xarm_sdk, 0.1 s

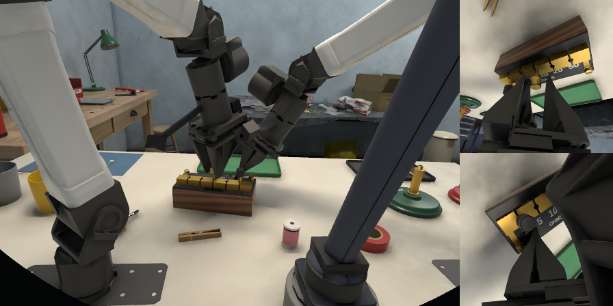R 278 86 60, 8 50 -86, 40 78 49, 0. L 252 140 83, 19 -26 -95, 81 59 0, 32. Camera -230 129 294, 94 -5 -34, -4 -100 2
right.set_servo_cartesian([278.3, 85.8, 60.0, 150.3, -7.8, 157.3])
right.set_gripper_position(0)
left.set_servo_cartesian([252.4, 139.5, 83.3, 179.8, 18.6, 126.1])
left.set_gripper_position(368)

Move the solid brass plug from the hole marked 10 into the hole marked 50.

right.set_servo_cartesian([278.3, 85.8, 60.1, 150.3, -7.8, 157.4])
left.set_servo_cartesian([252.5, 139.4, 80.5, 179.8, 18.6, 126.2])
left.set_gripper_position(371)
